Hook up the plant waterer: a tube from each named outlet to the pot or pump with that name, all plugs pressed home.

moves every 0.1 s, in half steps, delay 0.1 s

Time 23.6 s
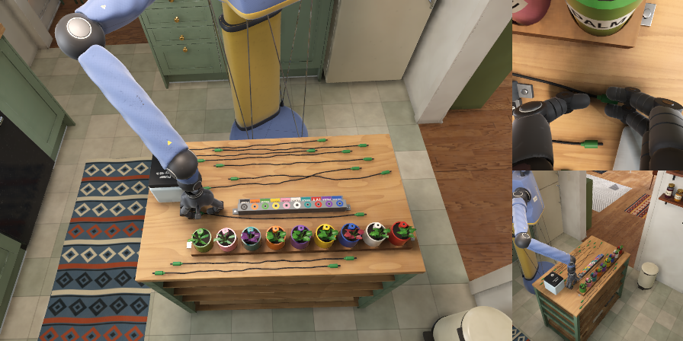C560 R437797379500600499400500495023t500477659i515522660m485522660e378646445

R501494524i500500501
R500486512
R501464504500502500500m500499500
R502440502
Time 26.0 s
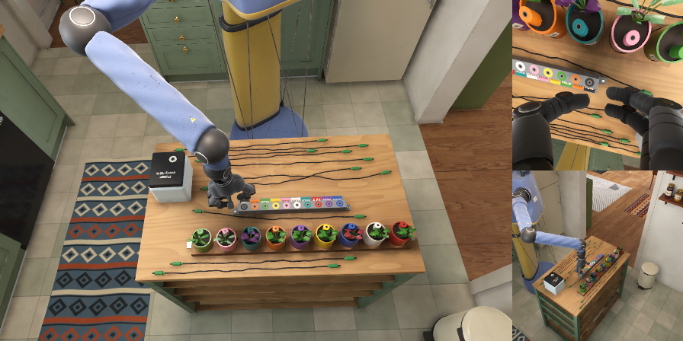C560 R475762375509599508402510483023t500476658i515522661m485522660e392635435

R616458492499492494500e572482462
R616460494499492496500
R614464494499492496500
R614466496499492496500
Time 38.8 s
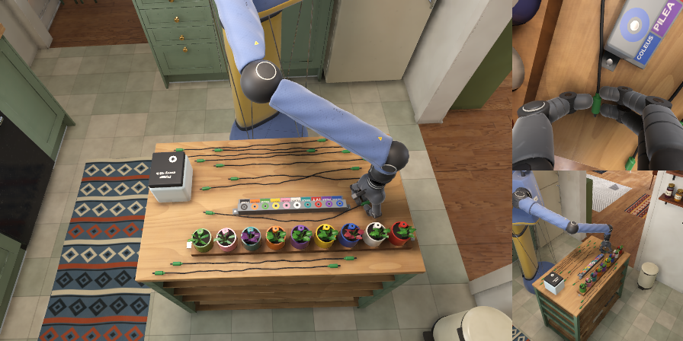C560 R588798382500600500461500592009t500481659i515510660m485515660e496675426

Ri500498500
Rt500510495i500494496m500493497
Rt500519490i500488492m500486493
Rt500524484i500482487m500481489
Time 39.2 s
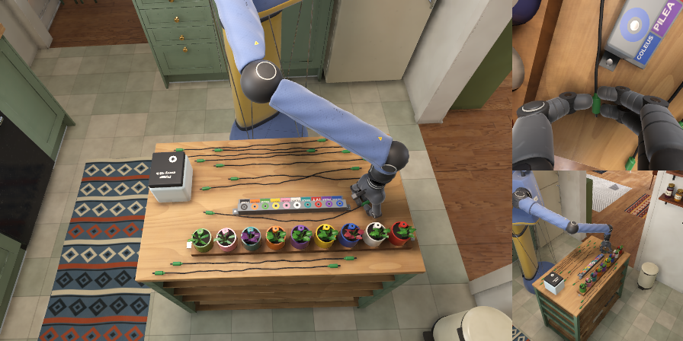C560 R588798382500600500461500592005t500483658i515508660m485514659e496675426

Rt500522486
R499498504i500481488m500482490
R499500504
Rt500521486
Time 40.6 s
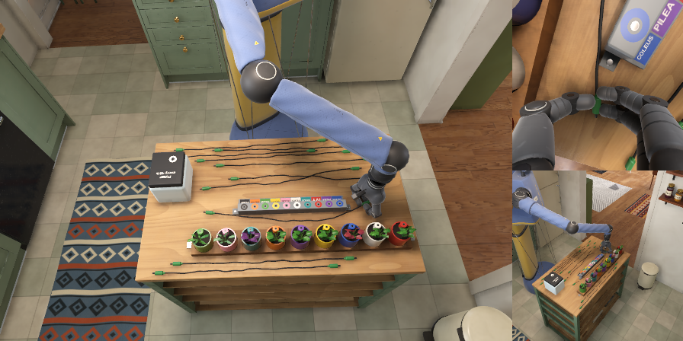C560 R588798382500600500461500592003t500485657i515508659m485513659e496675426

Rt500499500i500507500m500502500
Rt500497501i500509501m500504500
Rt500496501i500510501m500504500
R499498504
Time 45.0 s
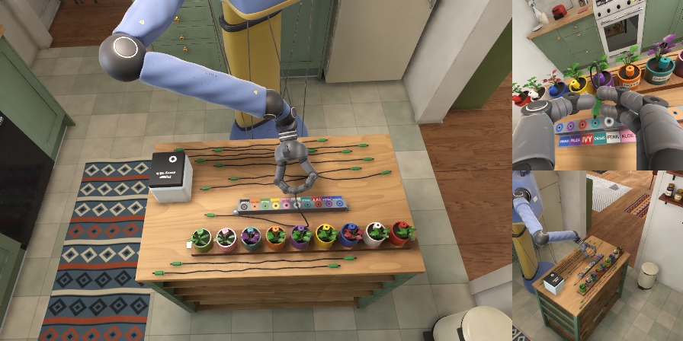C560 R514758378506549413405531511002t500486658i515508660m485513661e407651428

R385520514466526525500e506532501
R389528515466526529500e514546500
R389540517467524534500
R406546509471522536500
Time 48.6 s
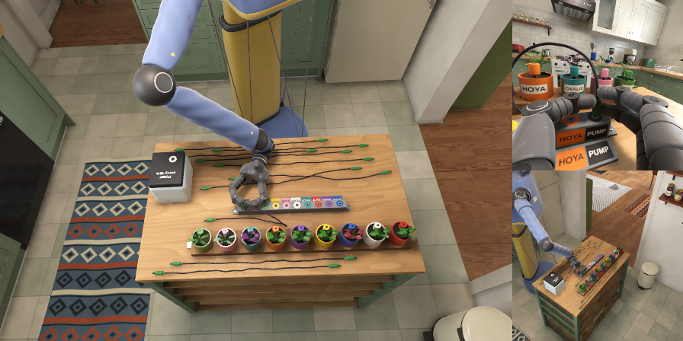C560 R475780377467502406406494533002t500486658i515508660m485513661e420678429

hold
R501502504
R501504506
hold
hold
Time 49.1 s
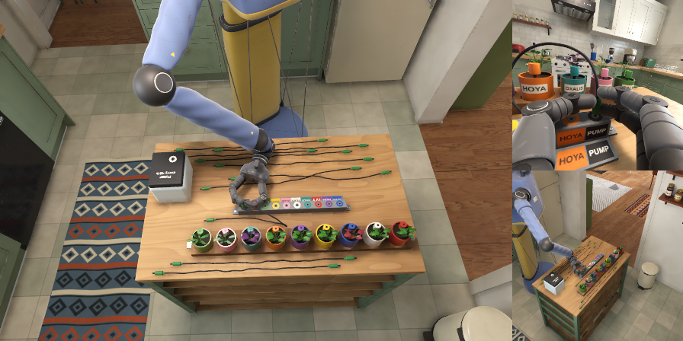C560 R475781377467501406406494533001t500486658i515508660m485513661e420678429

R501514504
R501524504
R501526506
R499528504
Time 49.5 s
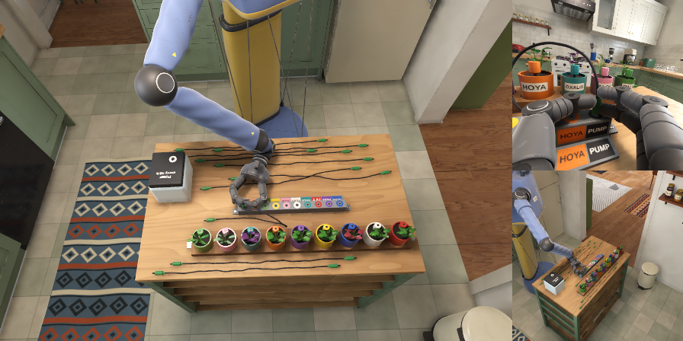C560 R476782378467501406406494533002t500486659i515508660m485513662e421679429

hold
R498522502
R498512502
R498504502e498496500
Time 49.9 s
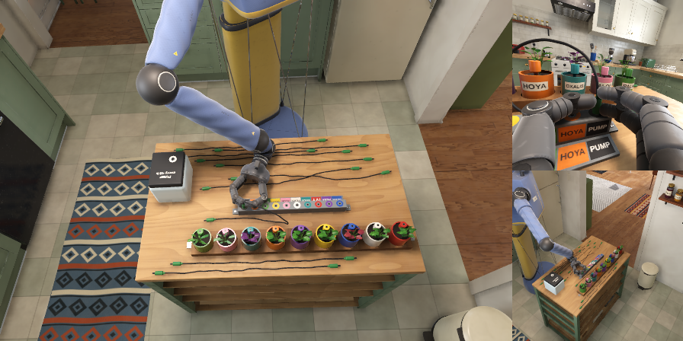C560 R476782378467501406406494533002t500486659i515508660m485513662e421679429

R500502502e502496498
R500502502e502500500
Re504502501
hold
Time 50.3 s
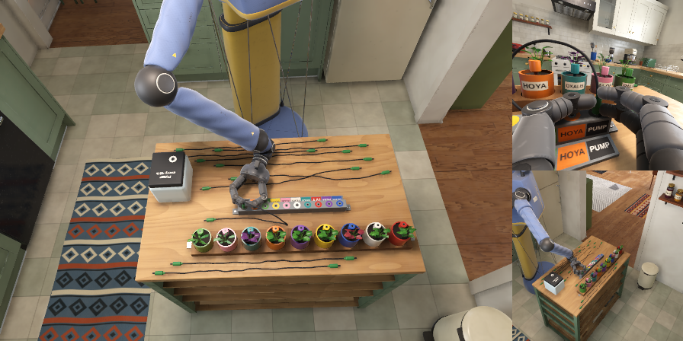C560 R476782378467501406406494533002t500486659i515508660m485513662e421679429

R501496504
hold
hold
hold
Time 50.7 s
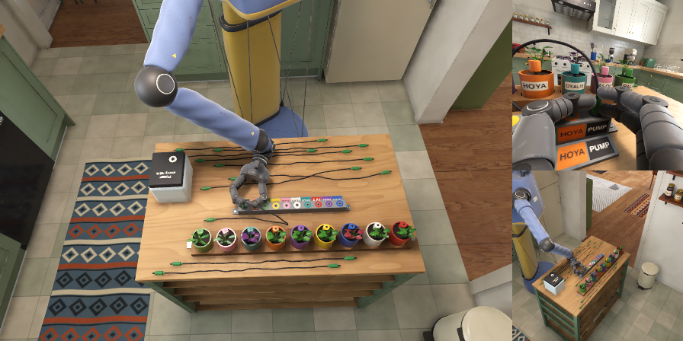C560 R476782378467501406406494533002t500486659i515508660m485513662e421679429

R501494504
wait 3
Rt500523483m500478486
R502498502t500520486i500484490m500481488
R500502502t500508493i500497495m500493493
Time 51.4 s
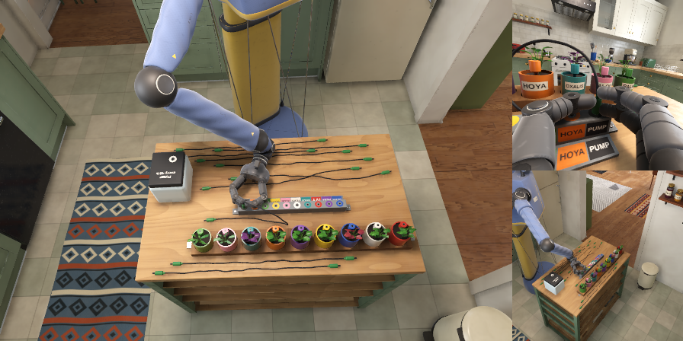C560 R476782378467501406406494533002t500486659i515508660m485513662e421679429

Rt500494500i500510499m500505498
R500502502t500490501i500514500m500509498
Rt500489502i500514501m500510499
Rt500492500i500508501m500509500
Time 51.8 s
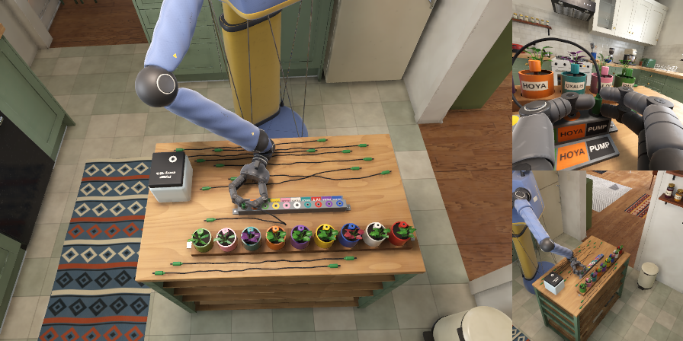C560 R476782378467501406406494533015t500480659i515518659m485517659e421679429

Rt500498500m500507501
Ri500499500m500505501
Rt500501500i500499500
hold
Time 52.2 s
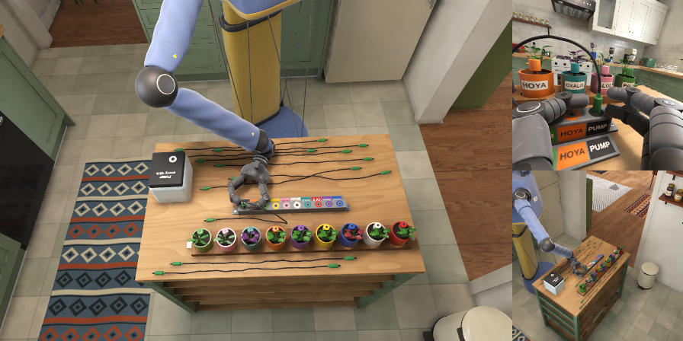C560 R476782377467501406406494533025t500476659i515522660m485524659e421679429

Rm500502501
Rm500501501
Rm500500502
hold
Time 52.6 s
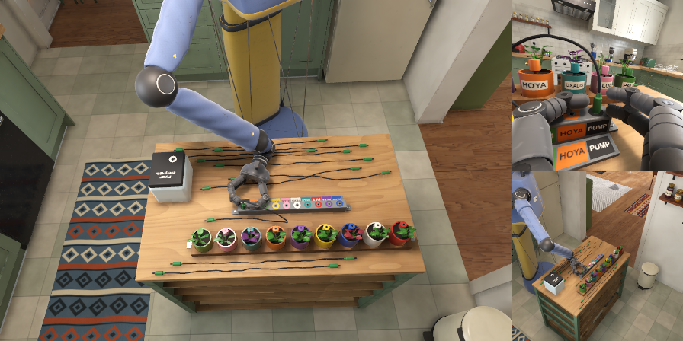C560 R476782378467502406406494533024t500476659i515522660m485524660e421679429

hold
R505492525508494497500t500495500i500506500m500506501
R511486548517488492500t500489500i500511500m500513500
R516472569524482487500t500490500m500513499
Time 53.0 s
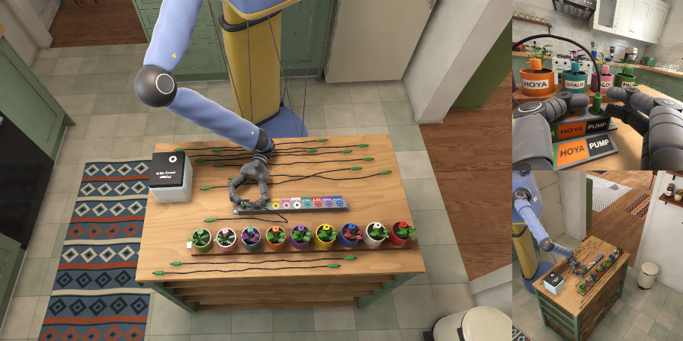C560 R476782381470507405405494529029t500474659i515524660m485526661e418675429

R521458580527480482500m500506499
R517440567527486467500m500500499
R512426544525496453500
R501428508528508445500m500498500
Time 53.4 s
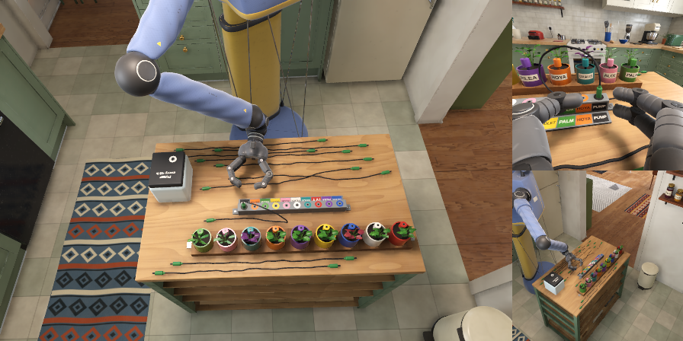C560 R480773395486530406402509518046t500465659i515533660m485535660e406658430

R489440466530516442500
R471454433533520440500
R461466416532522442500e383448572
R459480421530530446500e411480560
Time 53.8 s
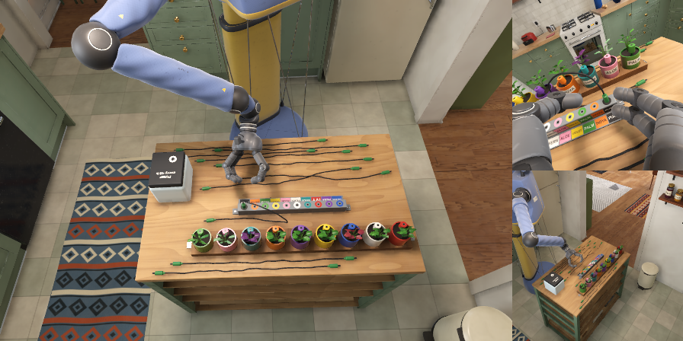C560 R476763387493555417417543535045t500465659i515533660m485533660e380644442

R459488434525540449500e446496539
R459496448521548452500e473496518
R458502458521552454500e486494512
R458502466522554459500
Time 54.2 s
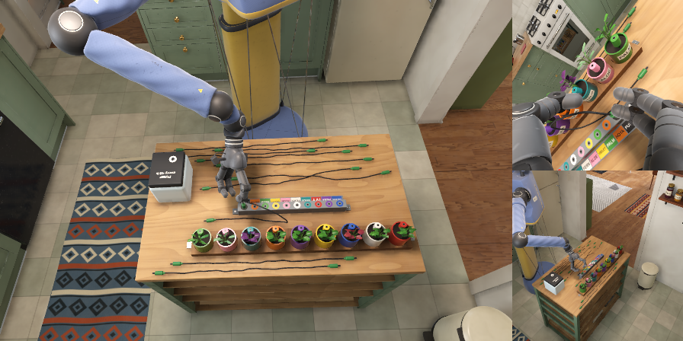C560 R467762373494571430454560565045t500465659i515533660m485533660e374643448

R455504473523556463500
R458508482523558467500
R462508486521560469500
R465510491520562471500e514496490
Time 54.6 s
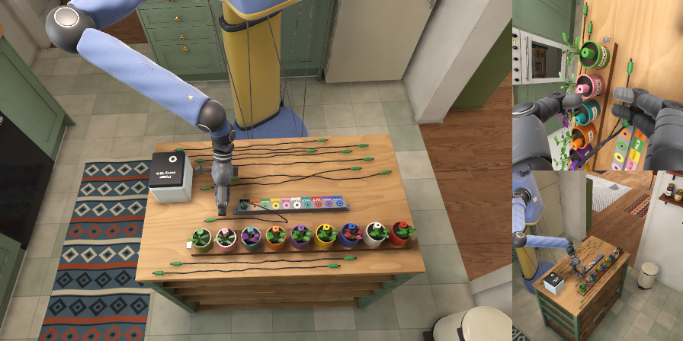C560 R457765367490584447504553584045t500465659i515533660m485533660e373643448

R469512494520562473500
R472512498520564475500
R473516504522564475500
R477518507519564477500
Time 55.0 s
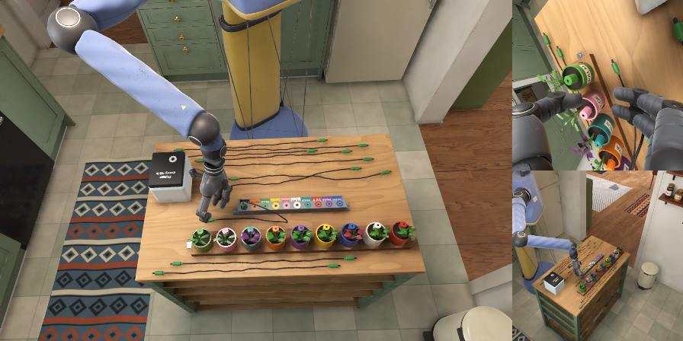C560 R449769367489595469559531575045t500465659i515533660m485533660e375643446

R479522509517566478500
R480526509517566480500
R482528512519566480500e516512488
R488534512518560484500
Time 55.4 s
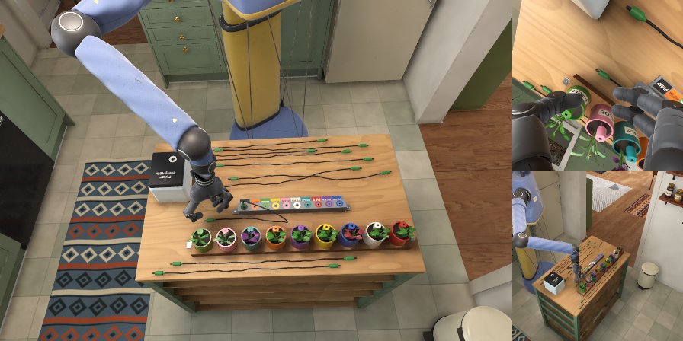C560 R445775368493599485589513544045t500465659i515533660m485533660e377645445

R491538509516550486500
R493540505514536490500
R497536504511520495500
R501520504504510499500
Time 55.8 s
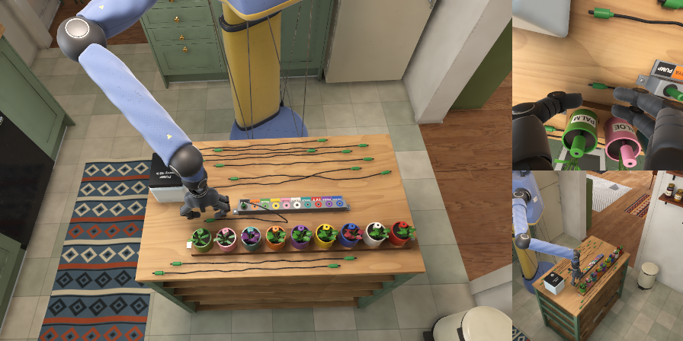C560 R444784370499600499599501512045t500465659i515533660m485533660e380650443

R501506504
hold
hold
hold
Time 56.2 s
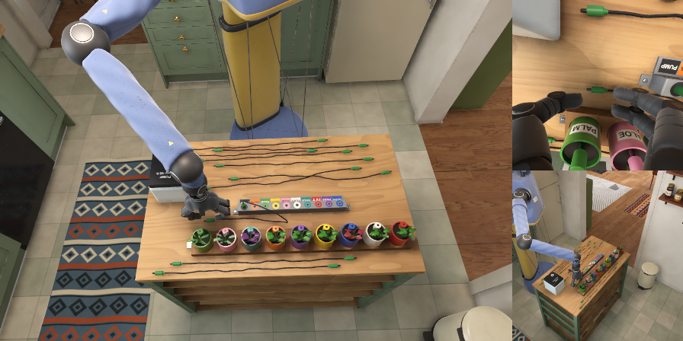C560 R444786370500600500600500510045t500465659i515533660m485533660e380650443

hold
R492510501t500504500i500494500m500494500
R482524499t500510500i500489500m500489500
R476530499t500506500
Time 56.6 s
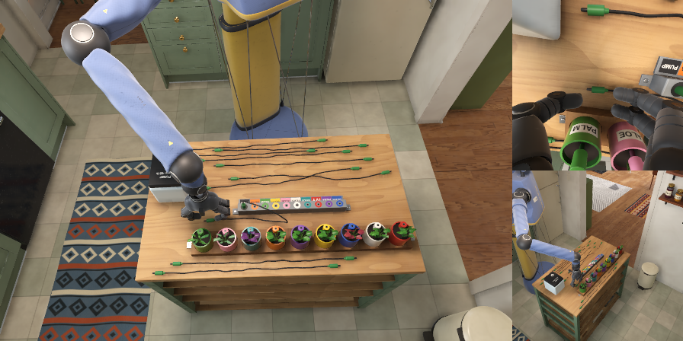C560 R442788369500600500600500510041t500467659i515531660m485531660e381651443

R478526501t500504500i500495500m500495500
R488514502500500500500t500502500i500497500m500497500
Ri500499500
Rt500503500
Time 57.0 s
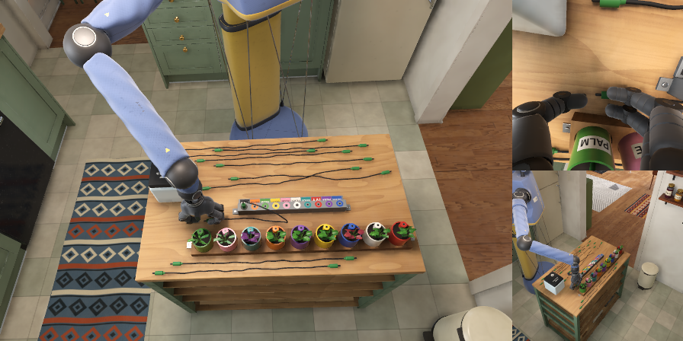C560 R439794369500600501600500510027t500473659i515523660m485523660e381653443

Rt500501499i500498499m500498499
Rt500505497i500495498m500495498
Rt500501499i500499499m500498499
Rt500501501i500501501m500501501
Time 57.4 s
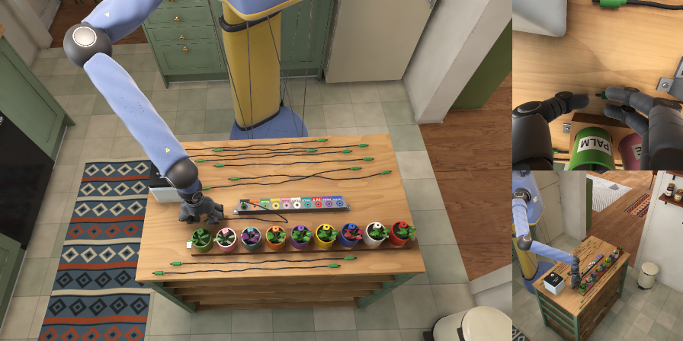C560 R439793369500600500600500510019t500477657i515519659m485519659e380653443

R499496504
Rm500502501
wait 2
R500498502
R500502502
R501506504
